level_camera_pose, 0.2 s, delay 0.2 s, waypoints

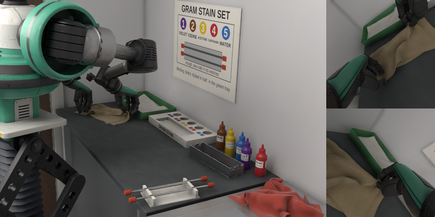R -141 544 1639, 11 99 9, 60 -14 78, 0, tips 18 49 120, 24 60 125, 4 53 124, -12 52 122, -27 54 109. L -329 555 1698, -3 100 -4, -70 -5 -71, 14, tips 15 -33 124, 21 -62 126, 5 -61 125, -13 -62 122, -28 -64 109. Base. Camera 1422, 0 31 95, 100 -1 0
R465636660511599509560486578000t500500500i500500500m500500500r500500500l500500500 L418639675497600496430495429014t500500500i500500500m500500500r500500500l500500500 B500500500

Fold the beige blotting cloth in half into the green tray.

Rt501521488i496481492m500495497l499501500 L418639675497600496429495430014i500501500m499499500
